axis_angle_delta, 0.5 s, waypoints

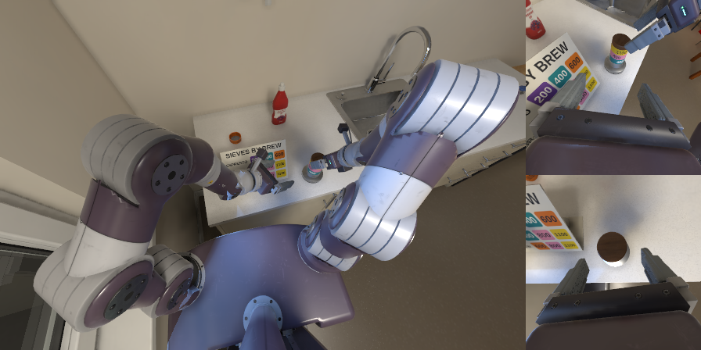R 351 -327 151, 50 9 -86, 20 -98 1, 94. L 320 -142 172, 33 -76 -56, -91 -41 2, 94. Camera 7 -16 735, 49 -10 -87, -21 -98 0

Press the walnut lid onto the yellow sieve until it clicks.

right position: -8.2 -1.5 4.5; rotation: -0.31 0.94 -0.16 0.4
left position: -0.1 0.0 0.0; rotation: -0.05 -0.70 0.71 0.1
